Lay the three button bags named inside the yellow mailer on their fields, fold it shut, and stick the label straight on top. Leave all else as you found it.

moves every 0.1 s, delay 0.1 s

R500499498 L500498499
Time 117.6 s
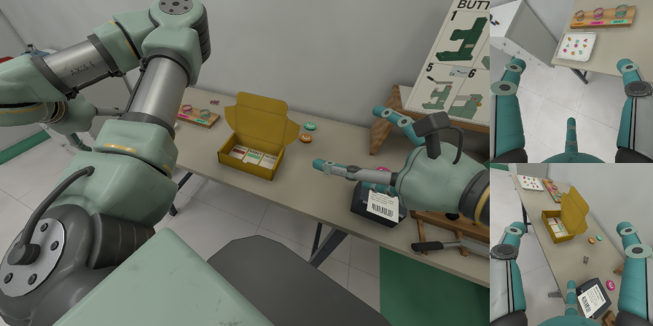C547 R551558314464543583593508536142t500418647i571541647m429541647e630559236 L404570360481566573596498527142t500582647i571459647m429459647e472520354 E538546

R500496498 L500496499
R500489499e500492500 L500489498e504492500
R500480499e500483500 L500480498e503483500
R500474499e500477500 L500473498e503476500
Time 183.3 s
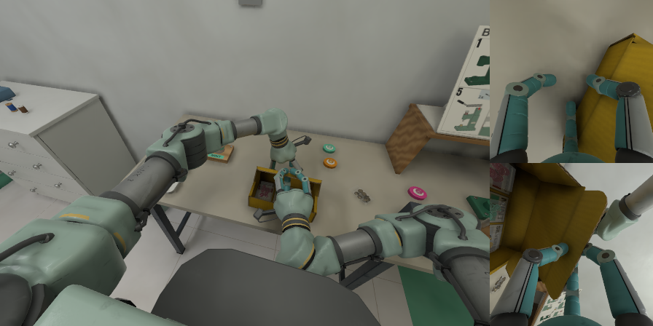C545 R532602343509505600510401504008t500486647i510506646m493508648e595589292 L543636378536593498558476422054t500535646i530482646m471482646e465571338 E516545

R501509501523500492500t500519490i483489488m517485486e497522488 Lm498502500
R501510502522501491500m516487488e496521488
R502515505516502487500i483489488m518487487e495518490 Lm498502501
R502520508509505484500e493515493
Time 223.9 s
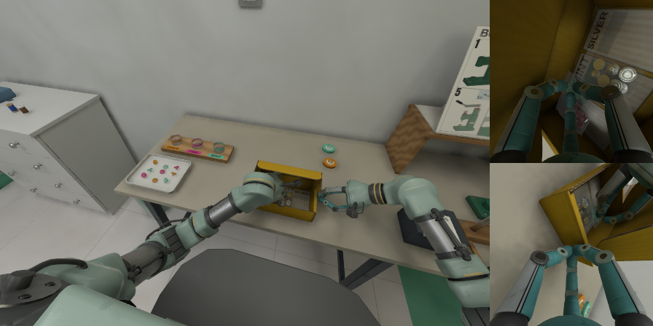C545 R566636348433564538491443581000t500494646i507505646m494505647e613610257 L529639363534571561558535427010t500511644i513492647m489492646e450627303 E516545

R499499500 Lt500508504m495501501
Lt500509505
R499499501i496498498 Lt500510505m494502502
Lt500511505
R498499501 Lm494501502
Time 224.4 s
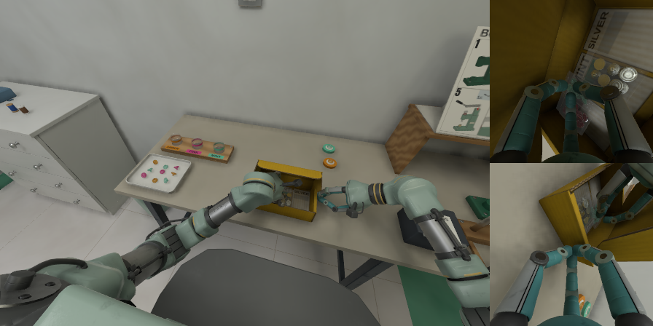C545 R566636348433564538491443581000t500494646i507505646m493505646e613610257 L529639363534571561558535427010t500511645i513492647m489493646e450627303 E516545

Lt500512505
R499499500 Lt500513505i500500499
Lm493501502
Lt500514505
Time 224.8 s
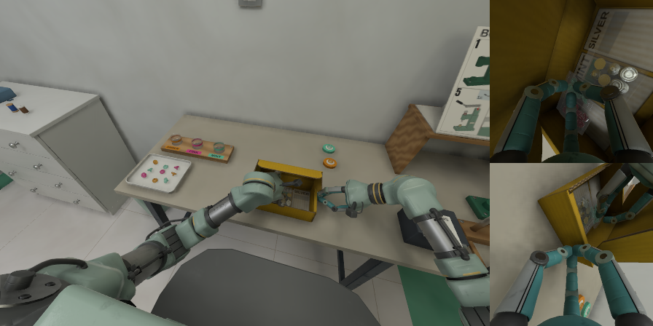C545 R566636348433564538491443581000t500494646i507505646m493505646e613610257 L529639363534571561559535427011t500512645i512493646m488493646e450627303 E516545

Li501500500
Lt500514506m493500503
L500506499500500500500t500515506i501500501m492499503
L503504497501501500500
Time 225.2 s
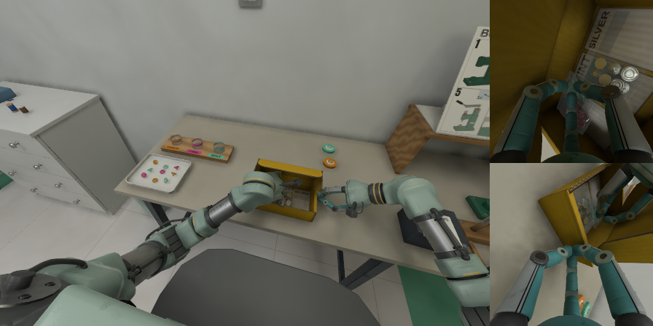C545 R566636348433564538491443581000t500494646i507505646m493505646e613610257 L529638364534571562559535427012t500513646i513493646m488494646e450627303 E516545

L507504495502501499500t500515505
L510504493
L512505492501500499500t500514504m494499502
L511503493t500501500e507500499
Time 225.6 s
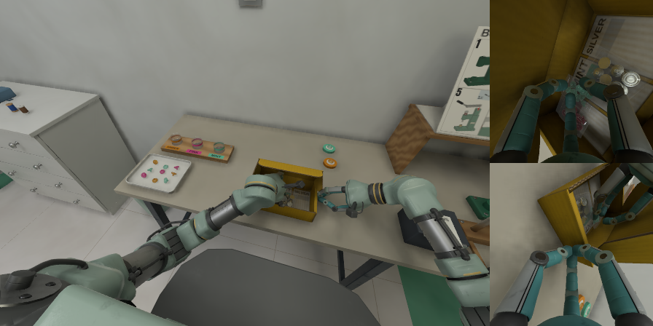C545 R566636348433564538491443582000t500494646i507505646m493505646e613610257 L531639362535569563558536427022t500526650i514493647m488490647e451627301 E516545

L511502492t500491497m492503503
L511502493t500489497
L511502494500500500500t500492497m491504502
Rm504498498 L511502494m490504502
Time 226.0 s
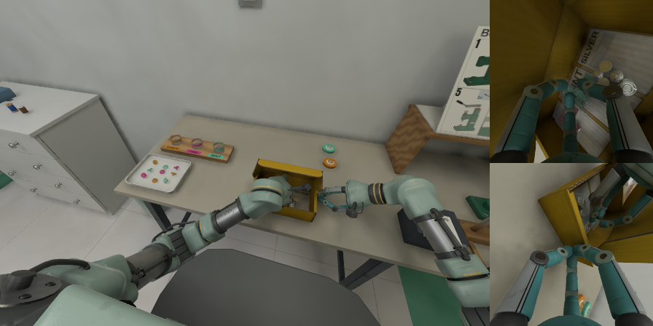C545 R566636348433564538491443581000t500494646i507505646m493505646e613610257 L535639360535569563559536428016t500518648i514493647m489490647e454627301 E516545

L511502494m490505502
L510502494m490505502
Lm489505502
L499503498
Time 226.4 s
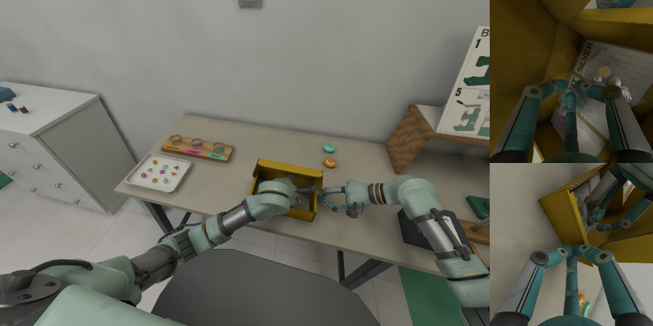C545 R566636348433564538491443581000t500494646i507505646m493505646e613610257 L539639358535569564559537428014t500515647i514493647m488492646e458628300 E516545

L492503500
L489503501m489503503
L488503501m488502504
L488503501
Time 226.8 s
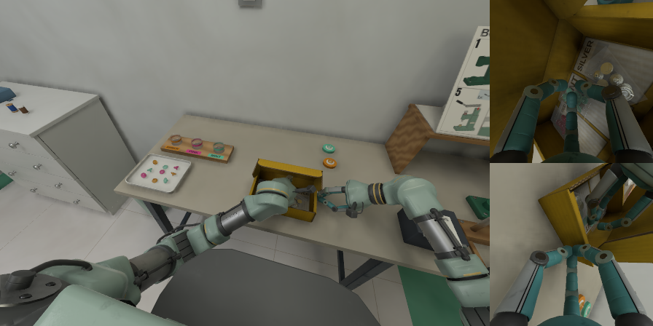C545 R566636348433564538491443581000t500494646i507505646m493505646e613610257 L537639359536569564559537428012t500515646i514493647m489495645e456628300 E516545

L490503501m487500504
Lm486499504
Rt500502498 Lm485498505
hold
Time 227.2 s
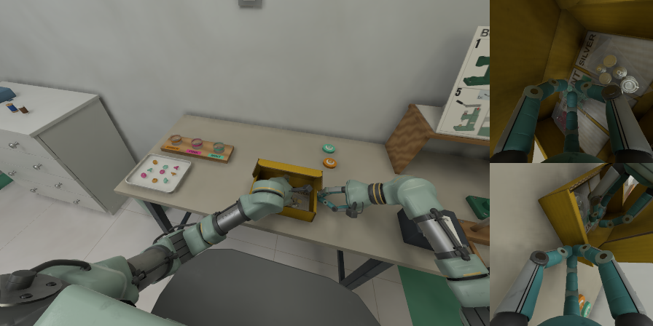C545 R566636348433564538491443581000t500494646i507505646m493505646e613610257 L535639359536569563559536428012t500515646i514493647m489495645e455628300 E516545

Lm484497505
Rt500503499
L496501500500499499500m483496505
L494497501499496496500e496500500
L491495502498494494500m483496505
L488495503497492493500m485496505
L487497504497492492500
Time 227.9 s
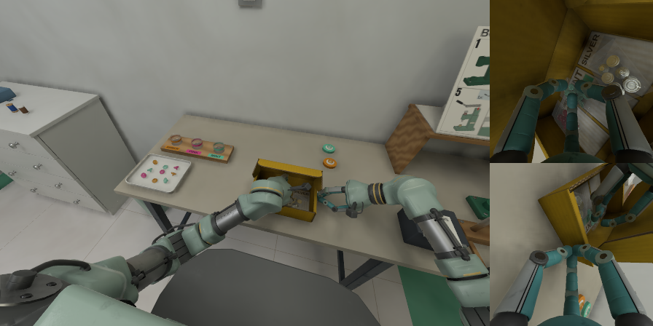C545 R566636348433564538491443581000t500494646i507505646m493505646e613610257 L534638360536568564563533429016t500515646i514493647m484493647e454628299 E516545

L486498504497492492500m491497503
L485501505496493493500m493498502
L486503505496493494500m494498502
L488506504496494495500m495499501
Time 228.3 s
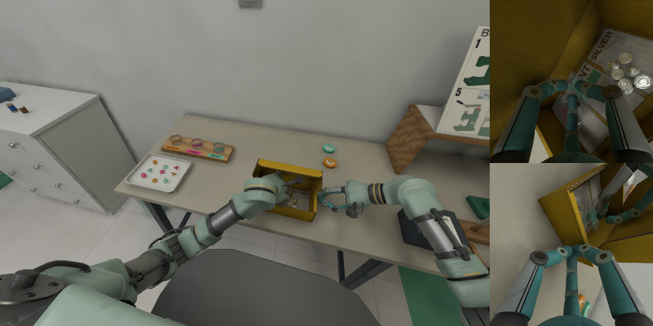C545 R566636348433564538491443581000t500494646i507505646m493505646e613610257 L530637361536567565572524435018t500515646i514493647m481491649e452630297 E516545

L491507503496496497500m499500500
L495509501497498499500m499499500
L500507499m498499501
L504506498499499500500m496498501
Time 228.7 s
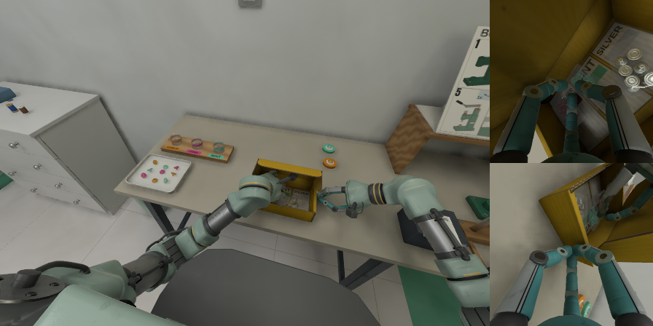C545 R566636348433564538491443581000t500494646i507505646m493505646e613610257 L528639363536569563576518438014t500515646i514493647m487493647e452630296 E516545

L506504497
Rm505497498 L507504496m494499501e505500501
L507503495
L507503495t500504502
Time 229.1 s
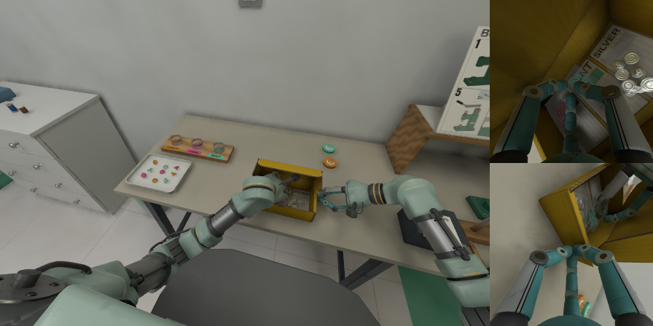C545 R566636348433564538491443581000t500494646i507505646m493505647e613610257 L530639362535569563577518438013t500512645i514493647m486491647e454631296 E516545

L508502494m496501501
L506502495t500506503m498502500
L504502496m499503500
Lt500507504m500503500
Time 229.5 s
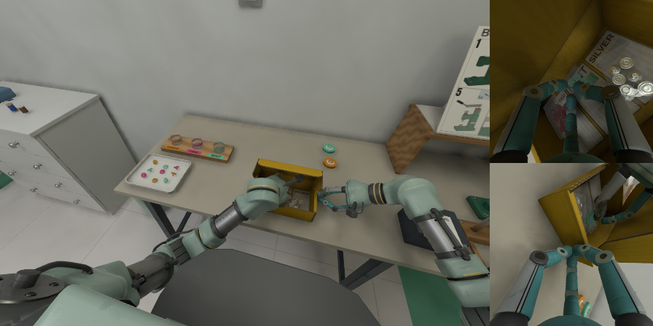C545 R566636348433564538491443581000t500494646i507505646m493505647e613610257 L533639361535569563577518438015t500512645i514493647m483490648e456631295 E516545

Lt500507504m501503500
Lt500508504
Lm502503499
L498500498501501503500t500509503
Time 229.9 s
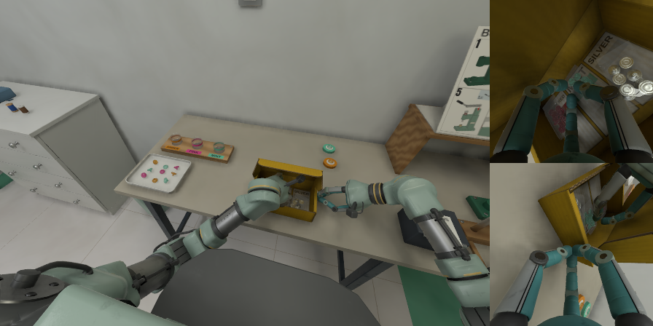C545 R566636348433564538491443581000t500494646i507505646m493505647e613610257 L533639361535569563577518438015t500512646i514493647m484491648e456631295 E516545

L495496498504503507500m503503498
L492493499506500511500t500509503
L488494501507493511500m502500500
L486495502505485510500t500503501m501499500e521501493
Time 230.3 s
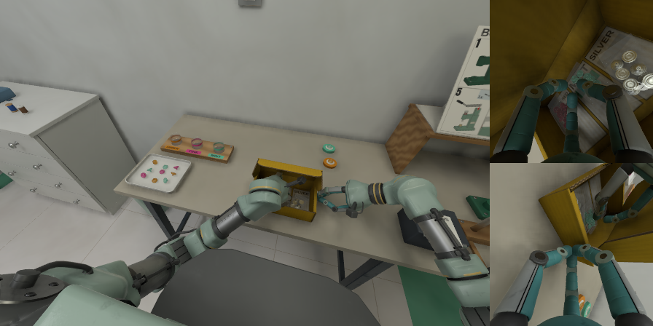C545 R566636348433564538491443582000t500494646i507505646m493505647e613610257 L530637361528568568575529440018t500521649i514493647m487494646e458631295 E516545

L485497503504481508500
L484498504502482507500t500499500m500499500e521499494
L483500504502486506500t500497499e511499499
L484503504501491505500t500496498
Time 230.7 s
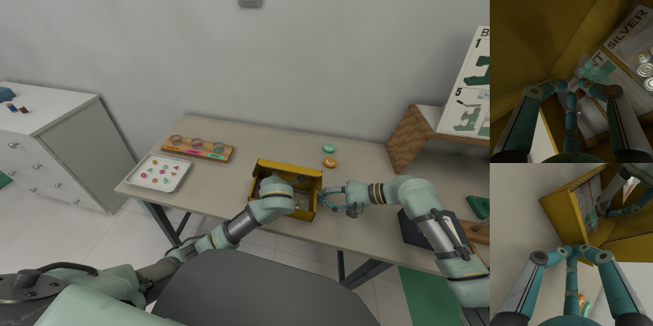C545 R566636348433564538491443581000t500494646i507505646m493505647e613610257 L524637362506567574583538458017t500520649i514493647m487493647e465631292 E516545

L488507503501495503500t500496498
Rm504498497 L494508501t500497499
L501505498
Rm504498498 L505502497m496500502
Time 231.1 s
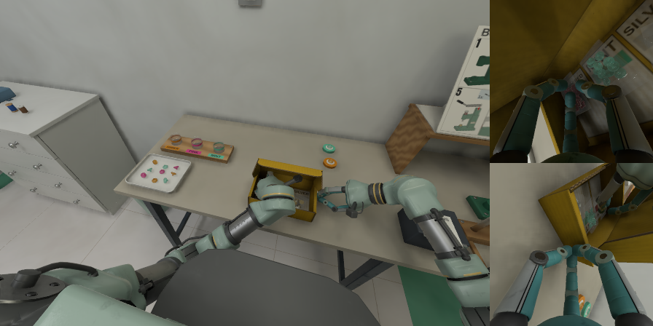C545 R566636348433564538491443581000t500494646i507505646m493505646e613610257 L522639363501567575583541463013t500516647i514493647m491492645e464631292 E516545

L508501496m494501502
L508501496e505497502
L508501496m493502502e504497504
L507497496m492502503e504496505
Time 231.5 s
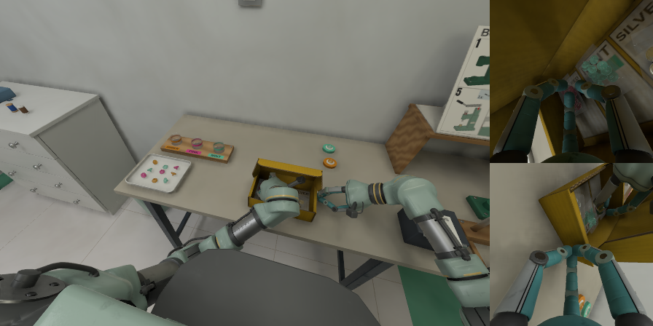C545 R566636348433564538491443581000t500494646i507505646m493505647e613610257 L524639362501567575583541463013t500515647i514493647m491491645e466631292 E516545

L504493496m491502503e506497504
L502490497m490502503
Lm496500501
Lm502499499
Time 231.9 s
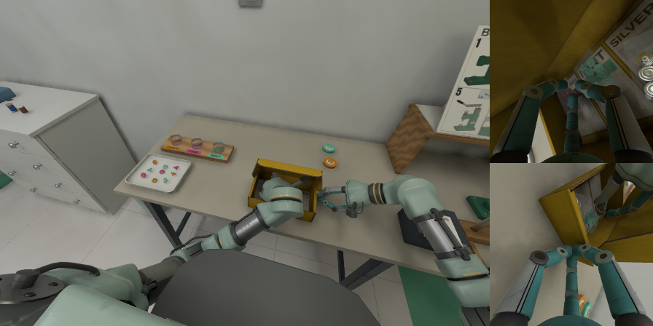C545 R566636348433564538491443582000t500494646i507505646m493505647e613610257 L526637361501567574583541462017t500515647i514493647m482494648e468630292 E516545

Lm504499499
hold
Ri496497498
hold
L499498499500501500500
L499496497501508499500
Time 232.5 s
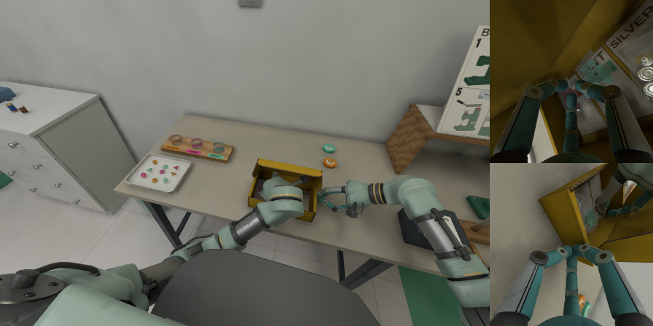C545 R566636348433564538491443581000t500494646i507504646m493505647e613610257 L526637361501567574583541462015t500515647i514493647m486493647e468630292 E516545

L498493496501515498500
L497491494501521498500e461497516
L496489493502522497500
L496488492502523497500
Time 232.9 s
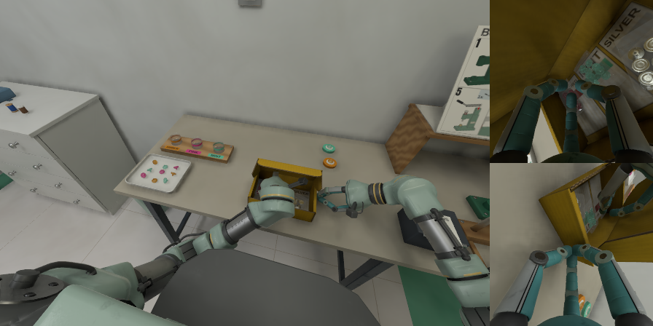C545 R566636348433564538491443581000t500494646i507504646m493505647e613610257 L526635360513566574577540451015t500515647i514493647m486493647e460630295 E516545

L496486489503522497500
L493480481505517496500e464495508
L488475472507511495500e470500498
L477473469504505494500e473504490
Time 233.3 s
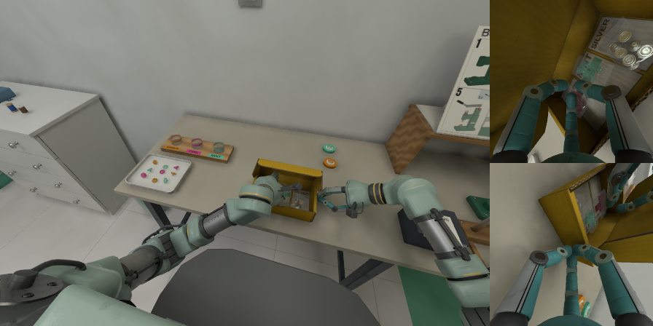C545 R566636348433564538491443582000t500494646i507504646m493505647e613610256 L525629355537561570562540433015t500515647i514493647m486493647e443628299 E516545

L467475472499501493500e475505486
L459479482491498493500e474501491
L456484492485497492500e473495500
R502496499 L457486503481497492500e471488509
